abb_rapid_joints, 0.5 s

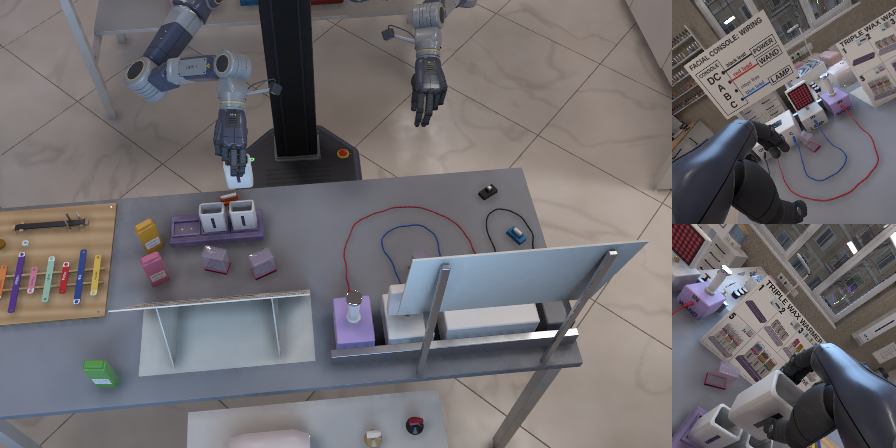R joints 29 72 -65 97 25 -88 44, 607 -132 253, 29 -15 -94, 96 5 29, 37, tips 15 16 124, 24 67 125, 6 67 125, -10 42 56, -22 42 51. L joints 87 81 -72 116 69 -59 34, 492 322 273, 31 -13 -94, -95 -5 -30, 62, tips 15 -8 124, 24 -85 126, 6 -85 125, -10 -40 66, -22 -39 60. Torso joints 560. Base. Camera 1639 39 1520, -55 4 -83, 8 100 -1
T_ROB_R: MoveAbsJ [29.0,72.4,-64.6,97.0,25.3,-87.8,44.5], vmax, fine, tool0;
T_ROB_R: g_MoveTo 36.6;
T_ROB_R: Set_thumb [15.1,15.5,124.3];
T_ROB_R: Set_index [23.5,67.1,125.3];
T_ROB_R: Set_middle [6.1,67.3,125.0];
T_ROB_R: Set_ring [-10.0,42.2,56.0];
T_ROB_R: Set_little [-22.0,41.5,50.8];
T_ROB_L: MoveAbsJ [86.8,81.2,-71.5,115.9,68.6,-59.0,34.5], vmax, fine, tool0;
T_ROB_L: g_MoveTo 61.9;
T_ROB_L: Set_thumb [15.1,-8.3,124.4];
T_ROB_L: Set_index [23.7,-85.1,125.5];
T_ROB_L: Set_middle [6.4,-85.1,125.3];
T_ROB_L: Set_ring [-9.9,-40.4,66.0];
T_ROB_L: Set_little [-21.6,-38.9,59.8];
Set_torso [560.1];
Set_base [0.0,0.0,0.0];

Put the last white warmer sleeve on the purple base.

T_ROB_R: MoveAbsJ [45.5,71.9,-58.9,97.4,35.8,-81.3,28.4], vmax, fine, tool0;
T_ROB_R: g_MoveTo 21.7;
T_ROB_R: Set_thumb [16.1,34.1,121.1];
T_ROB_R: Set_index [22.6,59.1,123.3];
T_ROB_R: Set_middle [6.3,58.4,122.0];
T_ROB_R: Set_ring [-10.5,41.7,56.6];
T_ROB_R: Set_little [-21.7,41.5,50.7];
T_ROB_L: MoveAbsJ [86.8,81.2,-71.6,115.9,68.4,-59.0,34.5], vmax, fine, tool0;
T_ROB_L: g_MoveTo 62.0;
T_ROB_L: Set_thumb [15.3,-7.5,124.3];
T_ROB_L: Set_index [23.6,-84.7,125.5];
T_ROB_L: Set_middle [6.3,-85.3,125.3];
T_ROB_L: Set_ring [-9.9,-40.4,66.1];
T_ROB_L: Set_little [-21.4,-38.9,59.9];
